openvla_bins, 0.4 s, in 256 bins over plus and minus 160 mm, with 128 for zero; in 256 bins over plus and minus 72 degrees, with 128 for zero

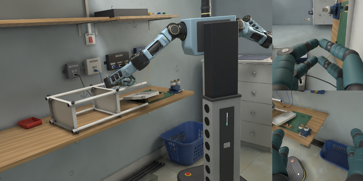R 708 -454 2119, -82 46 34, 31 -15 94, 112, tips 19 -66 131, 19 66 131, -19 66 131, -19 -66 131. L -27 -82 1899, 71 -13 70, 2 99 16, 0, tips 19 9 130, 19 -6 129, -19 -7 129, -19 7 130. Base. Camera 1346, -8 -97 -23

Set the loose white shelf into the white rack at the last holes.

128 128 128 128 128 128 255 128 128 128 128 128 128 128 128 128 128 128 128 149 110 155 107 130 141 43 128 130 128 128 125 129 128 125 129 128 130 128 128 128 128
